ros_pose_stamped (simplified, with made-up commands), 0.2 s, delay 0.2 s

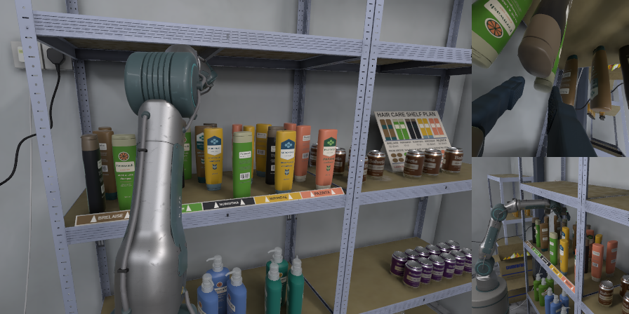R 647 -22 1248, 52 58 -62, -75 66 -1, 46. Base. Camera -301 -26 1333, 93 -29 -22, -29 -96 1
pose: {position: {x: 0.6470, y: -0.0222, z: 1.2479}, orientation: {x: -0.373, y: 0.821, z: 0.173, w: 0.397}}
gripper: {position: 0.0457}
base: {forward: 0.0000, left: 0.0000, turn_left: 0.000}

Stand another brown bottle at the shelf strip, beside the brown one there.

pose: {position: {x: 0.6086, y: 0.0044, z: 1.2671}, orientation: {x: -0.391, y: 0.796, z: 0.203, w: 0.415}}
gripper: {position: 0.0527}
base: {forward: 0.0000, left: 0.0001, turn_left: 0.000}
